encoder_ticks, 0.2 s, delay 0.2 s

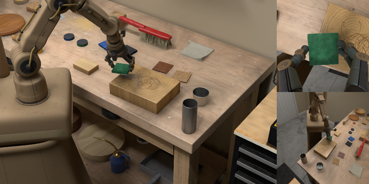R joints -17 28 109 15 38 8, 377 154 984, 14 27 -95, 94 -35 4, 56, tips 0 -35 122, 10 33 123, -10 37 123. Torso joints 507. Camera 320 -1280 1986, 6 78 -62, 99 -10 -3
1849,2370,3288,2214,2475,2144,56,0,-35,122,10,33,123,-10,37,123,507

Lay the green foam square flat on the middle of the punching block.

1873,2404,3252,2133,2369,2616,40,0,-32,122,10,33,123,-10,32,123,507
